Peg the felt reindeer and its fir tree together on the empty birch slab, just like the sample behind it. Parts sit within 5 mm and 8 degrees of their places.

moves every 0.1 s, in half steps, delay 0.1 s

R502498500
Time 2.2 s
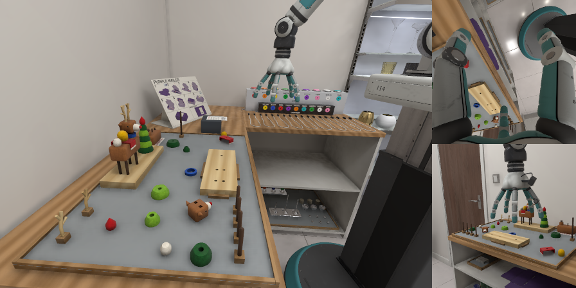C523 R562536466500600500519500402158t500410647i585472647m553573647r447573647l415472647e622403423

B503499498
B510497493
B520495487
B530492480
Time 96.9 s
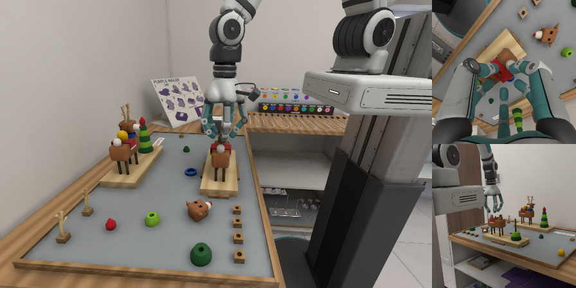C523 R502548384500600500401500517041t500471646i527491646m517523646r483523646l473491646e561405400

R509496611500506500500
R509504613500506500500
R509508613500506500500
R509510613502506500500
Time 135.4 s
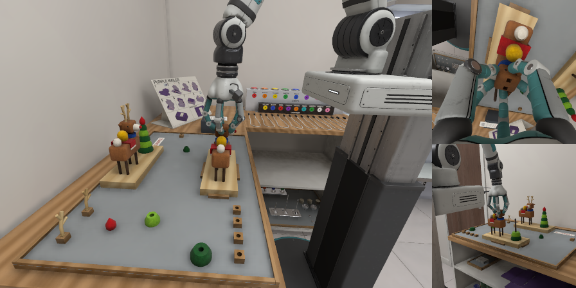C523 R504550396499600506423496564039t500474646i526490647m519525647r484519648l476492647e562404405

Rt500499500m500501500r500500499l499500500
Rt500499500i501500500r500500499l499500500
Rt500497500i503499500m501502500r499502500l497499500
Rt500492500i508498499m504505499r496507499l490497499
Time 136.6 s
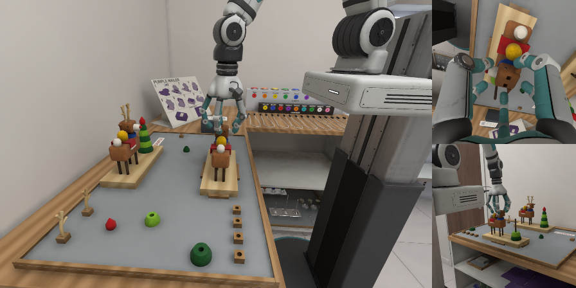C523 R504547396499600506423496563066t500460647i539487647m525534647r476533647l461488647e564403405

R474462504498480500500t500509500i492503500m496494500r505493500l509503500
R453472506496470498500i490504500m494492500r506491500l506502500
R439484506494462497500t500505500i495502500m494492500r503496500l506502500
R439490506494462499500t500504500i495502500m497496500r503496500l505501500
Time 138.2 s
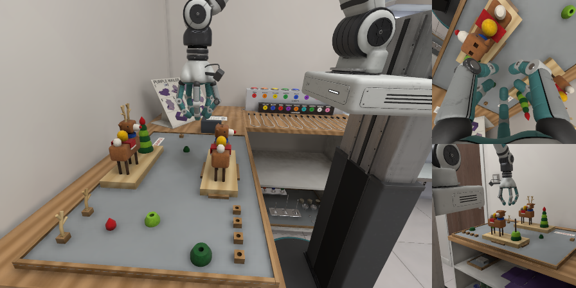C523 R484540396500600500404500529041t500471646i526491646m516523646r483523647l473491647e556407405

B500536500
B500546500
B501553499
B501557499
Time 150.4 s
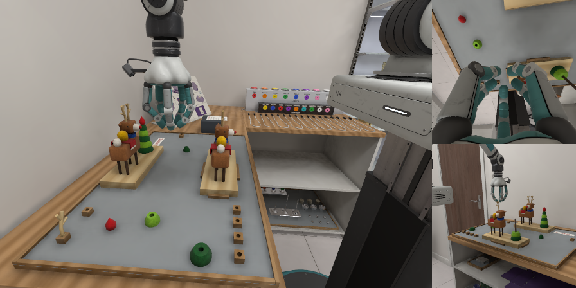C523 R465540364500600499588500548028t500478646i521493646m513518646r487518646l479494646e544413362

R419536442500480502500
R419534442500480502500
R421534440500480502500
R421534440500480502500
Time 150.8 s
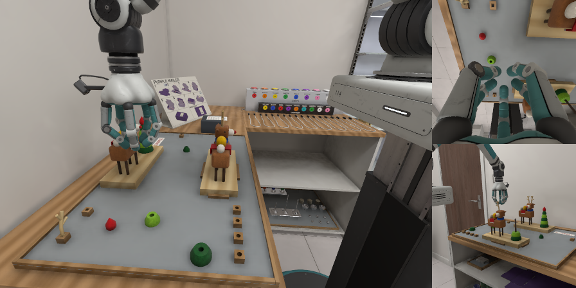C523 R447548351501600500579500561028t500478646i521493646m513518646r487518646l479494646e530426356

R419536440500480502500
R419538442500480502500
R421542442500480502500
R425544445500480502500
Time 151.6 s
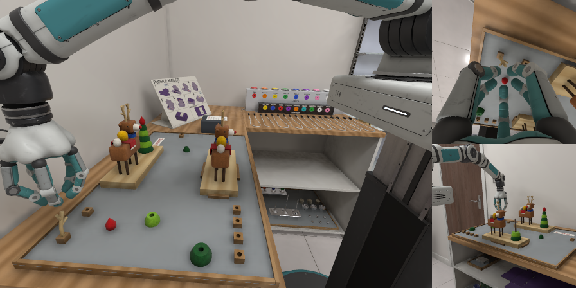C523 R418567329501600501563499578028t500478646i521493646m513518646r487518646l479494646e513465346

R498522500
hold
hold
hold
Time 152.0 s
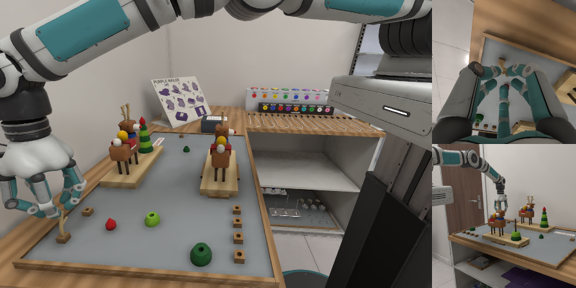C523 R417572329500600500563500578028t500478646i521493646m513518646r487518646l479494646e512473345

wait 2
R504500504
R503504506
R503508506
R504512502
R504516500
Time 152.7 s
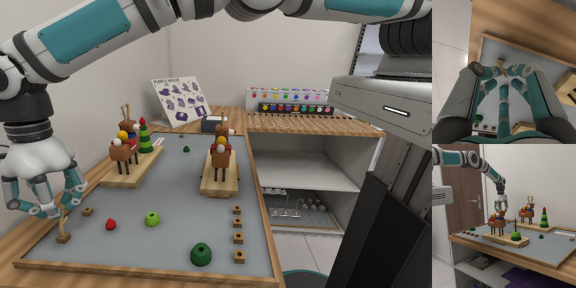C523 R417574329500600500563500578028t500478646i521493646m513518646r487518646l479494646e511474345

R504520500t500501500i499500500m499499500r501500500l501500500
R504516502t500504500i496501500m497496500r502497500l504501500
R502506502
R502498502t500504500i496501500m497496500r502497500l504501500
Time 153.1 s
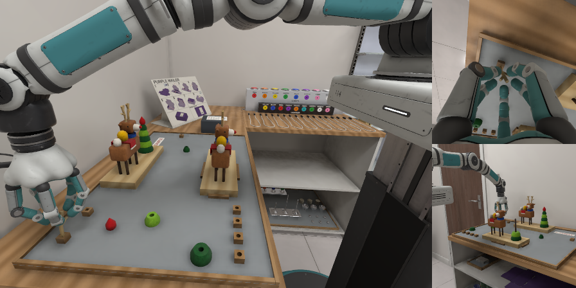C523 R417577329500600500563500578024t500481646i519494646m512516647r488517646l481494646e511477345

Rt500504500i496501500m497496500r503497500l504501500
Rt500504500i496501500m497496500r503497500l504501500
Rt500504500i496502500m497496500r503496500l504501500
Rt500504500i495502500m497496500r502496500l505501500
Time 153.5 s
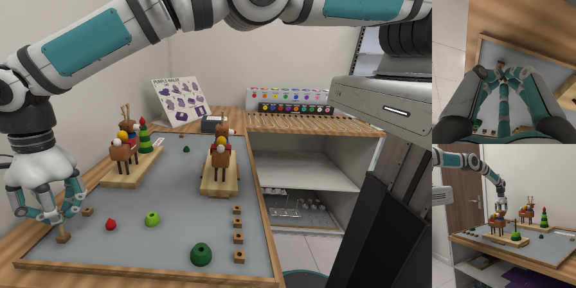C523 R417577329500600500563500578015t500485646i515495647m509512647r490514646l485495647e511477345

Ri495502500m500499500r502496500l501500500
Rt500499500i495502500r503496500
Ri494502499r503496500l500500499
Ri493502502m499499499r502497500
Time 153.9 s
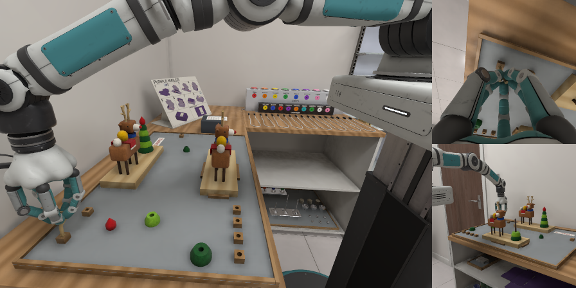C523 R417577329500600500563500578011t500486647i510497647m509511648r493509647l486495647e511477345

R504494502t500503499i494502499m497496498r502498498l504501498
R502478504t500507497i492503493m494493495r505494495l508503496
R499456510t500510495i488504488m492489492r508490492l513504493
R499440536i487504489m492489492r508489492l513504493
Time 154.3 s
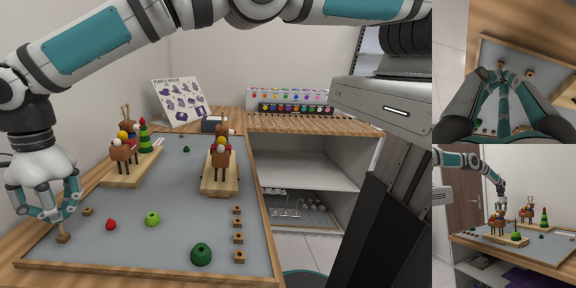C523 R417575329500600500563500578008t500487646i509497648m507510647r494508647l487496646e511474346

R504438563m493490493
R523440578500502500500i488503493m493491494r507491493
R544444583i489503493
R558446584500502498500
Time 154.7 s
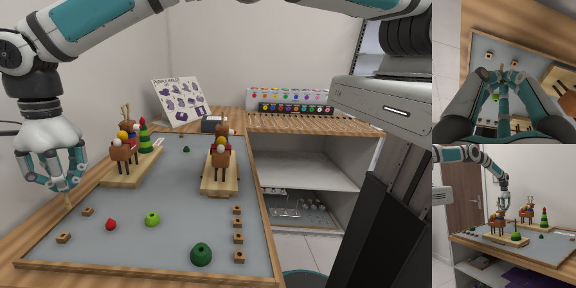C523 R418564340500600500563500578006t500488646i509497647m507509646r494508646l487496646e513462351

R564452582
R569456581500502498500
R571456581502504498500
R573456577t500509495l513503492
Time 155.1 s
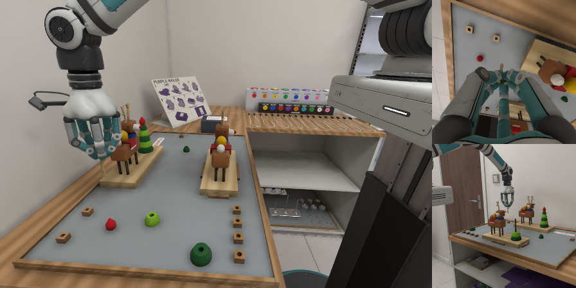C523 R431554358500600500564500577006t500488646i509497647m507509646r494508646l487496646e520441359

R575456573500502498500
R578456572500502498500
R580456570500504498500i489502494m492491494l513503493
R584456566
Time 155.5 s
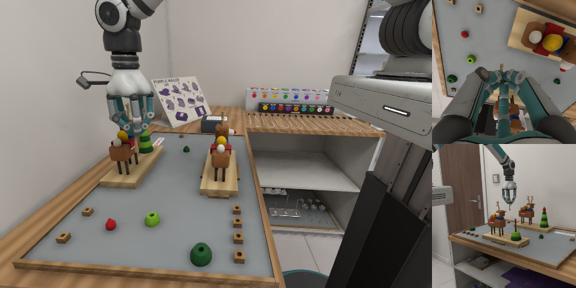C523 R449543376501600500566499575006t500488646i509497647m507509646r494508646l488496646e535422368

R584456562500502498500
R587456560500502498500
R589456559500504498500
R591458555
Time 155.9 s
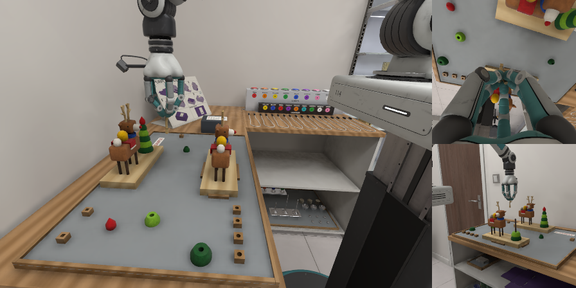C523 R465535388501600500567499574006t500488646i509497647m507509646r494508646l488496646e545413371

R594460551500502496500
R596462547500502496500
R597468541500504498500i490503494m491491493l514502492
R592482529
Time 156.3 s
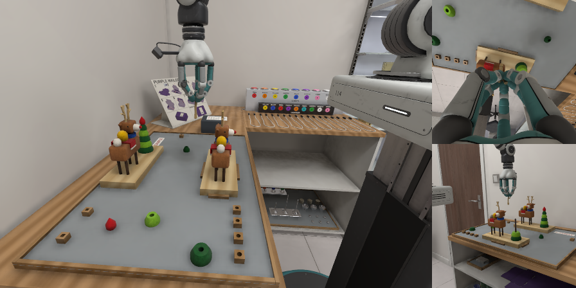C523 R487526400502600500569499572006t500488646i509497647m507509646r494508646l488496646e565402372

R583498512
R557518495
R532528485502500498500
R511520489
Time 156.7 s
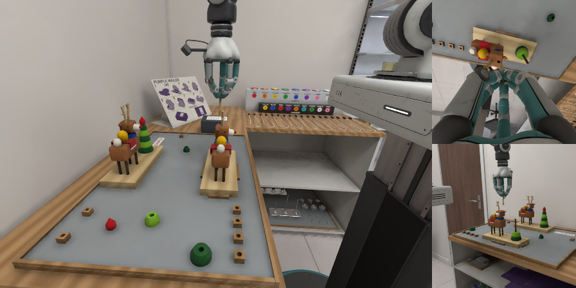C523 R501526402502600500570499572006t500488646i509497647m507509646r494508646l488496646e572399371

R502506496
R502500500
hold
hold
hold
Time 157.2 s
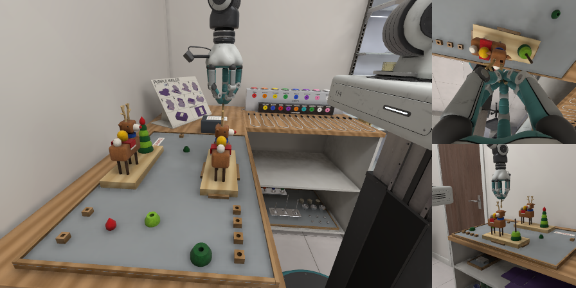C523 R503529400503600501570497572006t500488646i509497647m507509646r494508646l488496646e572399371

R502498502496492502500t501510494m491491492r506491494l515503491
R502500504494484503500
R502512504
R502522500
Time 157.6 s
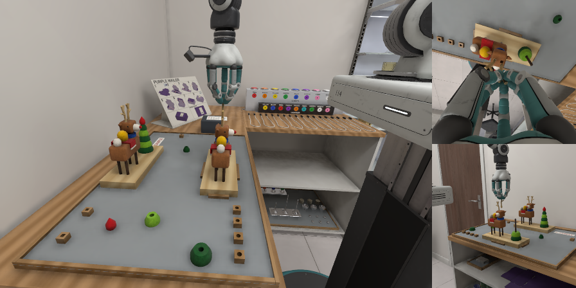C523 R503530401502600498564501576006t500488646i509497647m507509646r494508646l488496646e571399372

R502522500
R502518500
R504518500500498500500
R504518498
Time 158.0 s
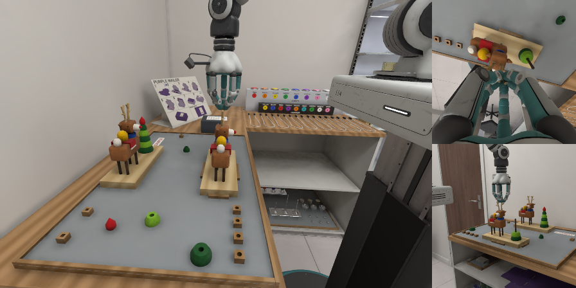C523 R502534401502600498564500577006t500488646i509497647m507509646r494508646l488496646e569400373

R502512498
hold
hold
hold
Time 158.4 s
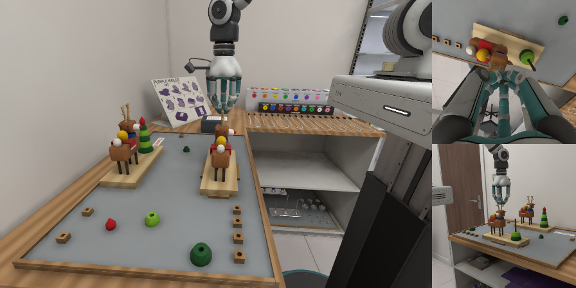C523 R502537400502600498564500577006t500488646i509497647m507509646r494508646l488496646e567401374

hold
Rt501508496i492502496m493493495r504493496l512502494
Rt500503499i497501499m498497499r502498499l504501498
Rt500499500i501500500m500501500r500501500l499500500
hold
Rt500499499i501500499m500500499r500500499
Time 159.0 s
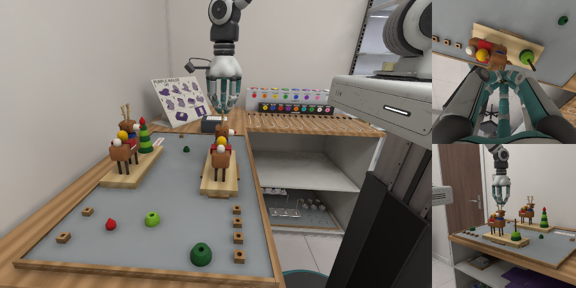C523 R502537400502600498564500577009t500487647i510497648m508510647r494509647l486496647e567401374

Rm500501499r499500499l500499499
Rt500497499i503499499m502502499r498502499l498499499
Rt500494500i507497500m503505500r495506500l495498500
Ri508497500l494498501
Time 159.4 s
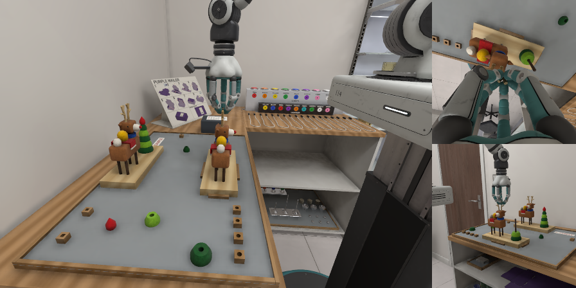C523 R502537400502600498564500577011t500485646i511497647m508511646r493510646l485496646e567401374

Rt500498501i505498500r497504501l497499501
R502496502t500499501i504499500m502503501r498503501l498499501
R502478502t500496501i505498500m503505501r497505501l496498500
R502458496t500492500i508497500m505507500r495507500l493497500
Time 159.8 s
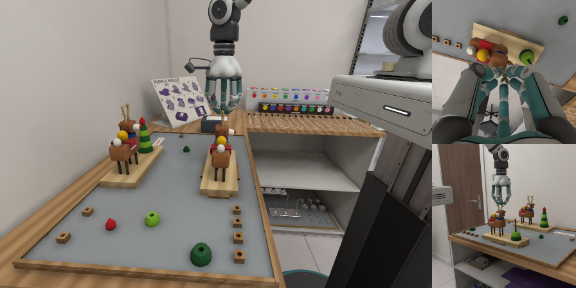C523 R502537400502600498564500577022t500481646i518494647m511515646r489515646l481494647e567401374

R499452468500496500500t500490500i510496500m506509500r494509500l490497500
R494462437498492500500t500489500i511496500m507509500r494509500l490497500
R490482413498484502500r495507500
R489500401498478504500
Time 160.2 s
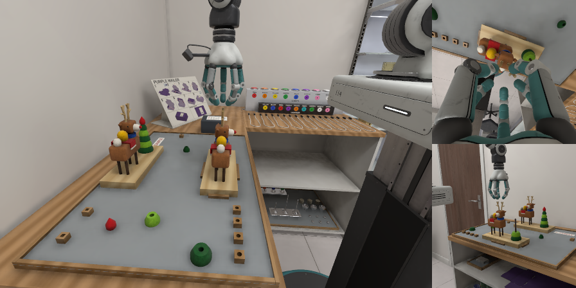C523 R501528392502600498560501580046t500468647i529490647m518525647r482525646l471490647e574398368

R488510396496474504500i502500500
R486514396496472504500
R486518396496472502500
R488518396494474501500
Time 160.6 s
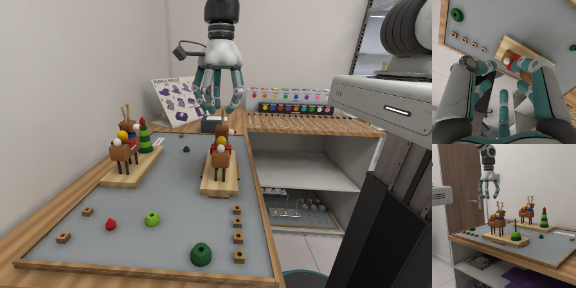C523 R498530369500600496544503590052t500466647i532490647m520527647r480528646l468490647e572398362

R488518396494474503500
R488520398494474503500
R485526400494472503500
R487536402494472501500
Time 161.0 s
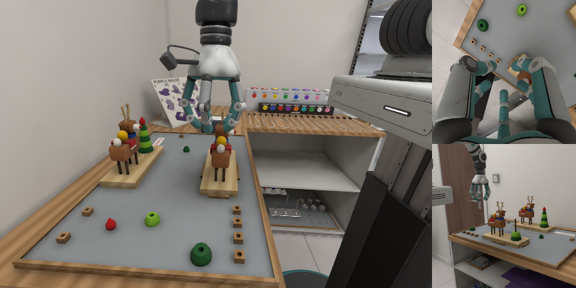C523 R496534349500600494527506596052t500466647i532490647m520527647r480528646l468490647e568400358

R488552411494474501500
R489566421494474501500
R492580437494474503500
R495590451494474503500
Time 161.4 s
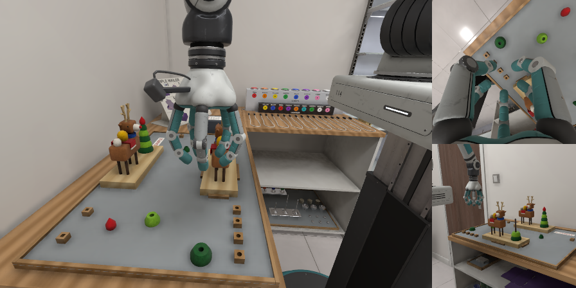C523 R493547327501600490505510599052t500466647i532490647m520527647r480528646l468490647e554407348

R495598465494474501500
R496602476496474502500
R499596486496480502500
R503584494496488502500
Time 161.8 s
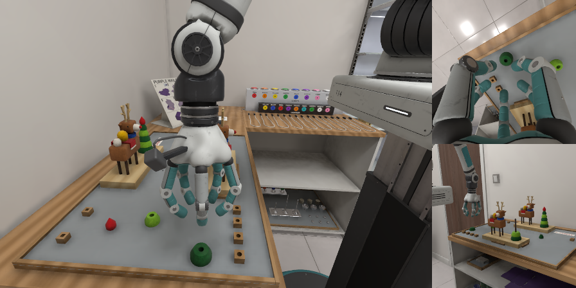C523 R492566320502599488488512598052t500466647i533490647m520527647r480528646l468490647e542417343

R502566500498494502500
R502548502
R502524500
hold
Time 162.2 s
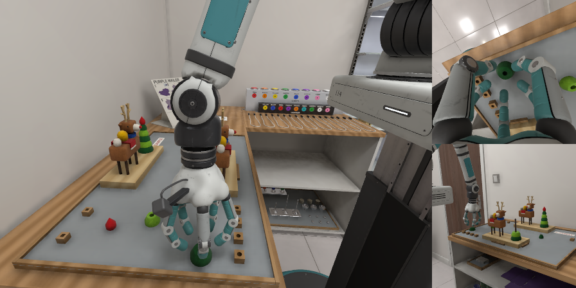C523 R491581319503599487482514597052t500466647i533490647m520527647r480528646l468490647e532427340

R502498502
hold
R502500502
R502506504
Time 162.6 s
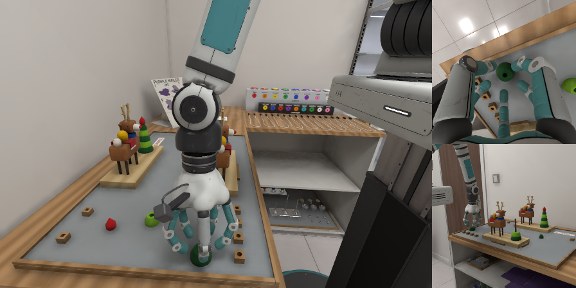C523 R492582319502599486482514597052t500466647i532490647m520527647r480528646l468490647e532428340

R502514504500498500500
R502518504
R502520502t500501500i499500500
R502520502
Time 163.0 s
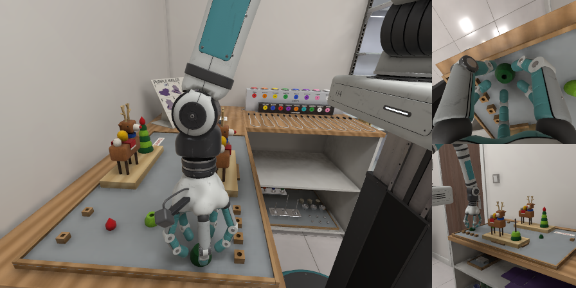C523 R492586319503599487481514597052t500466647i532490647m520527647r480528646l468490647e530431340

R504518502t500502500i498500500m499498500r501499500l502501500
R502512502t500505500i495501500m497496500r503496500l505502500
Rt500505500m497496500
R502500502t500506500i495502500m497496500r503496500l505501500
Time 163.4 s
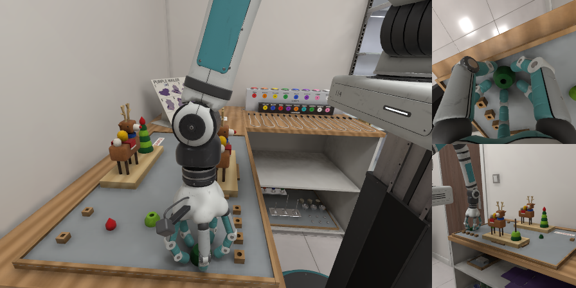C523 R492589319503599487481514597047t500470647i529490647m519525647r481526646l471491647e528433339

Rt500505500i495502500m497496500r503496500l505501500
Rt500505500i495502500m497496500r503496500l505501500
Ri495502500m497496500r503496500l505502500
Rt500503499i497501499m498497499r502498499l503501499
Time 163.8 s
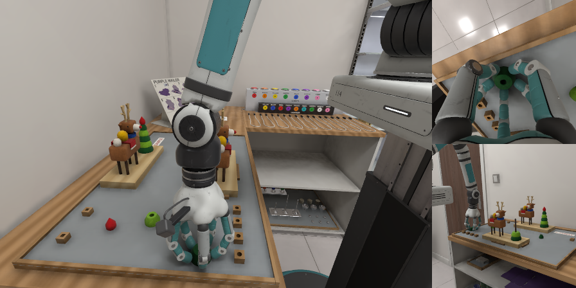C523 R492589319503599487481514597038t500474647i525492647m516522647r484522647l475492647e528433339

R500498502t500507496i491503495m494492495r505493496l509503495
R490486503t500511494i486505492m491488492r508488493l514505492
R473472507t500511494i485505492m490486492r509487492l515505492
R452462520i486504493
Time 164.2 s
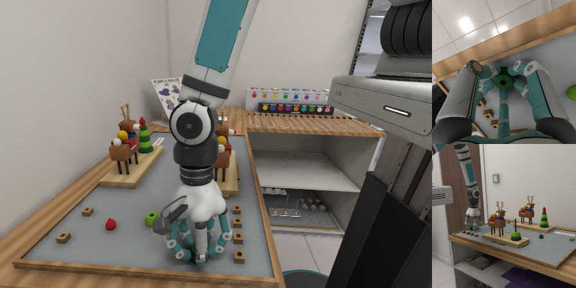C523 R489587320503599487481514597035t500476646i523493646m515521646r484521646l476492646e529432340

R438458536
R434456556
R441456573r509489493
R452458586
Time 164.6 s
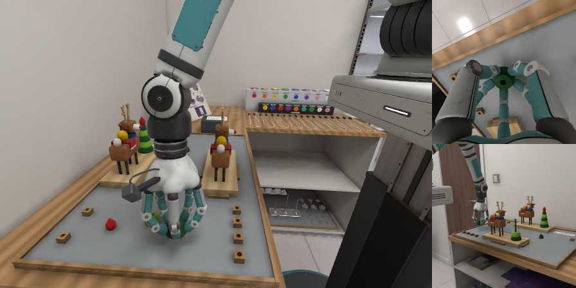C523 R475578330503599486481514597035t500476646i523493646m515521646r484521646l476492646e528430348

R461460595
R471462598
R476462600
R482464601
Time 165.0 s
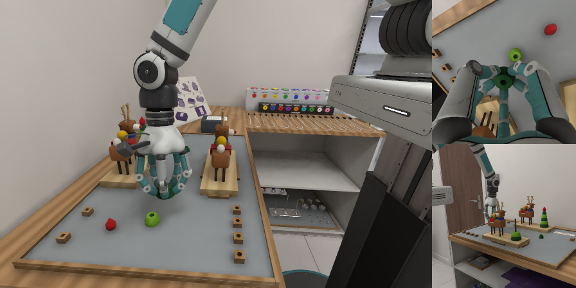C523 R468570351503599486481514597035t500476646i523493646m515521646r485521646l476492646e529427360

R488464601
R496462602
R504462603
R512462604
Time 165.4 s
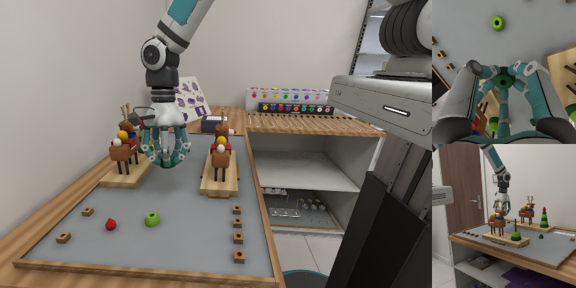C523 R466563370503599486481514597035t500476646i523493646m515521646r485521646l476492646e531425368

R520464602
R529464599
R535464596
R543464593
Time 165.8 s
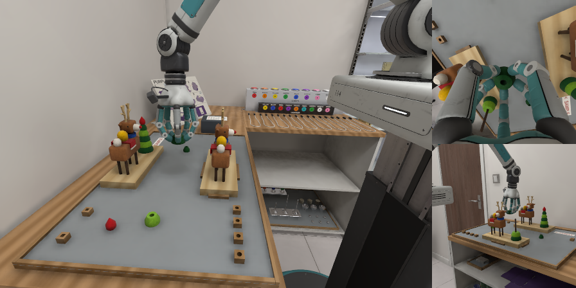C523 R471554394502599486481514597035t500476646i523493646m515521646r485521646l476492646e539421380

R548464591
R554468589
R558472586
R569480579
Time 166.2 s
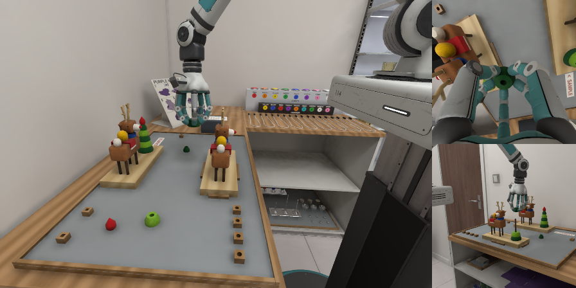C523 R482548414502599486481514597035t500476646i523493646m515521646r485521646l476492646e547416387

R578488568
R582502546
R578516522
R560524504
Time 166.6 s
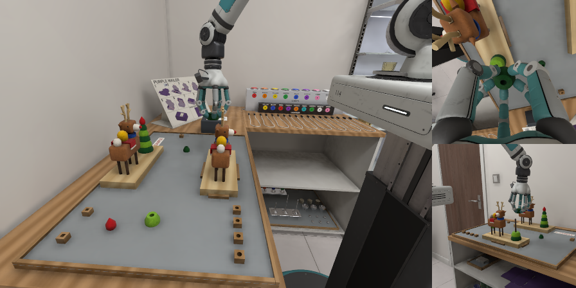C523 R497547424502599486481514597035t500476646i523493646m515521646r485521646l476492646e553413391

R541524496
R520514496
R508504499
Rt500510496r509489493l514506493
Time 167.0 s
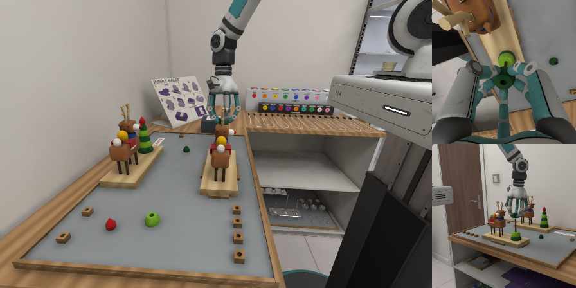C523 R504552424502599486481514597035t500476646i523493646m515521646r485521646l476492646e555412392

hold
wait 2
R502498498
R502498496
hold
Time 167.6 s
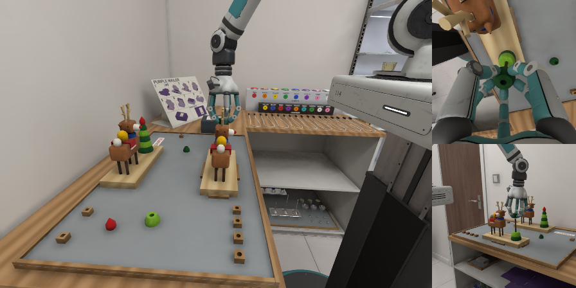C523 R504552424503599486481514597035t500476646i523492646m515521646r485521646l476492646e555412392

hold
hold
R502502500
R502506500
R502510500
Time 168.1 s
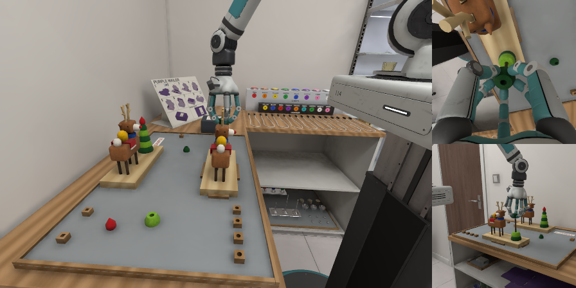C523 R504552424503599486481514597035t500476646i523492646m515521646r485521646l476492646e555413393

R502516500
R502530500
R502542500502500502500
R502548500
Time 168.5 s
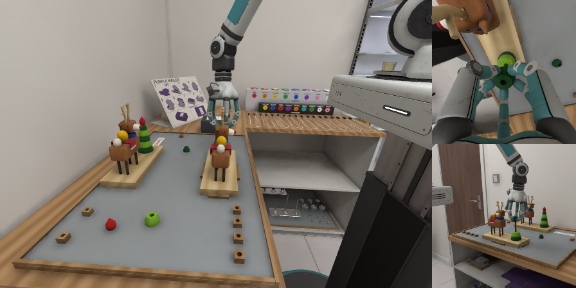C523 R504558424503599486481514597035t500476646i523492646m515521646r485521646l476492646e553415394

R502548500
R502548498500500500500
R502544498
R500532500
